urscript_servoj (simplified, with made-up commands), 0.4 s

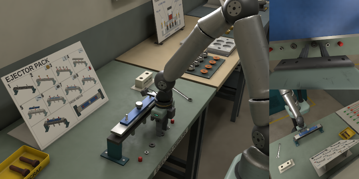R joints 37 29 28 126 -26 32 11, 433 -84 21, -1 0 -100, 0 -100 0, 38. Torso joints 516. Camera 11 841 795, 44 -74 -50, -86 -52 1
servoj([0.6374, 0.4985, 0.4943, 2.1958, -0.4464, 0.5506, 0.1973])
rq_move(168)
set_torso([0.516])

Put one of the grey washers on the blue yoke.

servoj([0.6216, 0.5157, 0.4758, 2.1972, -0.4624, 0.5303, 0.2115])
